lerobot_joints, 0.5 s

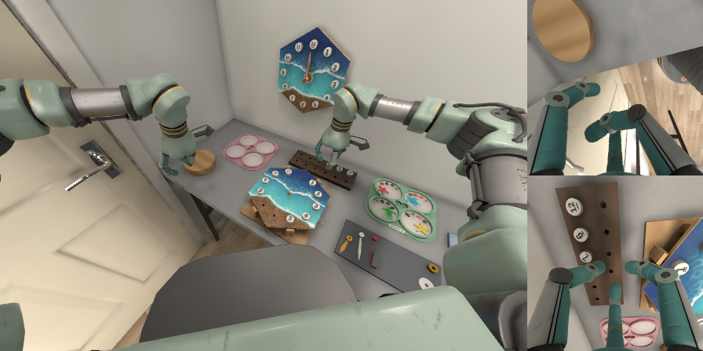R joints 92 49 -97 90 -121 102 85, 536 -322 90, 0 -1 -100, -24 97 -1, 32, tips 0 -24 147, 21 12 147, -21 12 146. L joints 105 31 -105 102 -121 105 -84, 520 176 151, 10 17 -98, -49 -85 -19, 46, tips 0 -28 102, 28 -16 147, -28 -16 147. Torso joints 378. Base. Camera 104 -13 559, 64 -10 -76, -15 -99 0
{"right_j1.pos": 91.7, "right_j2.pos": 49.2, "right_j3.pos": -97.0, "right_j4.pos": 89.6, "right_j5.pos": -121.3, "right_j6.pos": 102.3, "right_j7.pos": 84.8, "right_grip.pos": 23, "right_thumb_x.pos": 0.0, "right_thumb_y.pos": -24.3, "right_thumb_z.pos": 146.7, "right_index_x.pos": 21.2, "right_index_y.pos": 12.4, "right_index_z.pos": 146.7, "right_middle_x.pos": -20.6, "right_middle_y.pos": 11.8, "right_middle_z.pos": 146.4, "left_j1.pos": 104.6, "left_j2.pos": 31.2, "left_j3.pos": -105.3, "left_j4.pos": 101.6, "left_j5.pos": -121.5, "left_j6.pos": 105.1, "left_j7.pos": -84.5, "left_grip.pos": 32, "left_thumb_x.pos": 0.0, "left_thumb_y.pos": -28.4, "left_thumb_z.pos": 102.3, "left_index_x.pos": 27.6, "left_index_y.pos": -16.1, "left_index_z.pos": 146.8, "left_middle_x.pos": -28.0, "left_middle_y.pos": -16.1, "left_middle_z.pos": 146.5, "t1.pos": 377.6, "forward.pos": 0.0, "left.pos": 0.0, "turn_left.pos": 0.0}

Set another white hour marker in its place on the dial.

{"right_j1.pos": 87.4, "right_j2.pos": 46.3, "right_j3.pos": -100.5, "right_j4.pos": 73.2, "right_j5.pos": -116.0, "right_j6.pos": 92.3, "right_j7.pos": 41.4, "right_grip.pos": 23, "right_thumb_x.pos": 0.0, "right_thumb_y.pos": -24.0, "right_thumb_z.pos": 146.6, "right_index_x.pos": 20.7, "right_index_y.pos": 12.2, "right_index_z.pos": 146.7, "right_middle_x.pos": -20.7, "right_middle_y.pos": 12.0, "right_middle_z.pos": 146.4, "left_j1.pos": 104.7, "left_j2.pos": 31.2, "left_j3.pos": -105.3, "left_j4.pos": 101.7, "left_j5.pos": -121.5, "left_j6.pos": 105.1, "left_j7.pos": -84.4, "left_grip.pos": 32, "left_thumb_x.pos": 0.0, "left_thumb_y.pos": -28.3, "left_thumb_z.pos": 101.8, "left_index_x.pos": 27.5, "left_index_y.pos": -16.5, "left_index_z.pos": 146.7, "left_middle_x.pos": -27.9, "left_middle_y.pos": -16.9, "left_middle_z.pos": 146.8, "t1.pos": 377.6, "forward.pos": -0.1, "left.pos": 0.0, "turn_left.pos": 0.0}
